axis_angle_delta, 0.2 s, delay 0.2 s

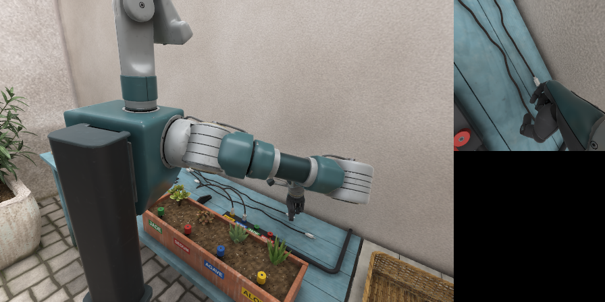R 449 -398 51, -38 -15 -91, 92 4 -39, 13, tips 17 27 106, 17 67 108, 6 43 74, -10 40 66, -21 39 60. Base. Camera -374 -347 690, 88 27 -40, 32 -95 6

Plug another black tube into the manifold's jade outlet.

position: -0.5 -5.4 -0.9; rotation: -0.92 -0.31 -0.26 23.5; gripper: 1.3; thumb: 0.0 0.0 0.0; index: 0.0 0.0 0.0; middle: 0.0 0.0 0.0; little: 0.0 0.0 0.0
base: 0.0 0.0 0.0
